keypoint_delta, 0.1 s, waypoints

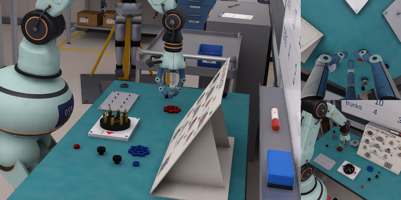R 94 561 1613, 0 100 0, -4 0 100, 18, tips 0 -17 146, 15 8 147, -15 8 147. Base. Camera 656, 2 34 94, 100 -5 0

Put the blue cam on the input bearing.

R478508422489500497512500503t500500500i499500500m500500500 B500500500
